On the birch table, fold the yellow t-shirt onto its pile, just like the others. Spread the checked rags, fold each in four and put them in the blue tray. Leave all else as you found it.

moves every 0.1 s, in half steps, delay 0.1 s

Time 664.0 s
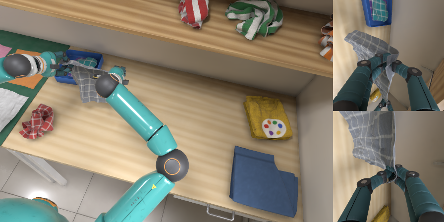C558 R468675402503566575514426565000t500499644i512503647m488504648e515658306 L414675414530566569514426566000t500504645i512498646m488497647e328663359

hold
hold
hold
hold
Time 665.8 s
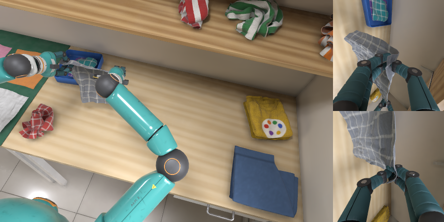C558 R468675402503566575514426565000t500499644i512503647m488504648e515658306 L414675414530566569514426566000t500504645i512498646m488497647e328663359

hold
R503506510 L501506510
R504510520 L504510520501500502500
R505514523 L505514523501498502500
R505516523499502498500 L506514525503498501500
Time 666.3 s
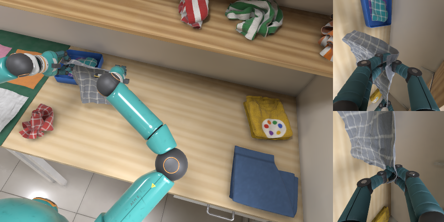C558 R469677405503566575514426565000t500499644i512503647m488504648e514659307 L415677417529566569514426566000t500504645i512498646m488497647e329664360

R505516523 L506514525
R506516525 L504516526501498502500
R504518526500502500500 L506518525
R506520525 L508520525501498502500
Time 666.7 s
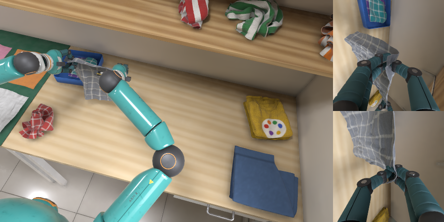C558 R470681411504567574515426566000t500499644i512503647m488504648e512661311 L416681423527566570514425565000t500504645i512498646m488497647e332666361

R505520523501502497500e491506511 L505520523501498502500
R505522522e492504509 L505522522501498502500
R504522518 L504524520
R503526516500502500500 L503526516501498502500
